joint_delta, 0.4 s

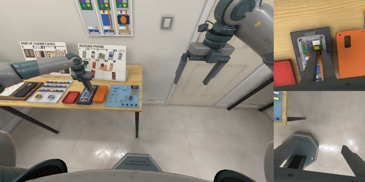R joints 91 46 -59 123 -71 115 -98, 467 -234 1088, 0 0 -100, 0 -100 0, 128. L joints 88 57 -98 96 -92 80 -141, 611 403 838, 0 0 -100, 1 -100 0, 13. Torso joints 658. Base. Camera 134 5 1381, 66 3 -75, 5 -100 0

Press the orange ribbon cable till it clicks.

R501500500501501500501500 L505542502578489505532500 B500500500
